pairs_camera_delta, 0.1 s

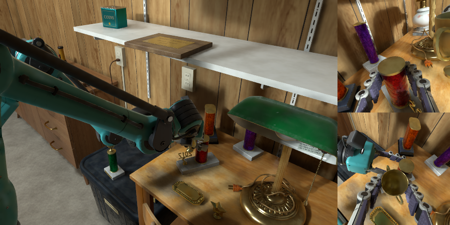R 72 84 832, 14 29 95, 98 11 -18, 45. L 124 111 936, 96 28 3, -12 49 -87, 45. Camera 658, 0 -87 -49

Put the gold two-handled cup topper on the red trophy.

R: position x=+27 y=-39 z=+20 rotation rx=-1.0 ry=+18.8 rz=+10.1 grip=-10 | L: position x=+0 y=+0 z=+0 rotation rx=+0.1 ry=-0.1 rz=-0.1 grip=-17
